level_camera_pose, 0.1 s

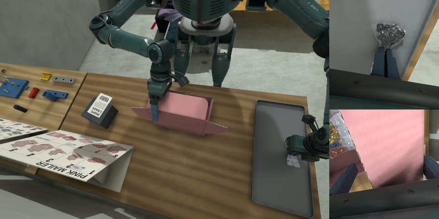R -97 532 255, -14 86 -48, -25 -50 -83, 110. L 387 684 105, 2 100 -2, 96 -2 -29, 3. Base. Camera 702, -14 90 42, 99 16 0
R476633314486586452475450417110 L597671276502600498596498471003 B500500500

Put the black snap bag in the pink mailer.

R474628311489592462474460412110 L597668276502600498596498471005
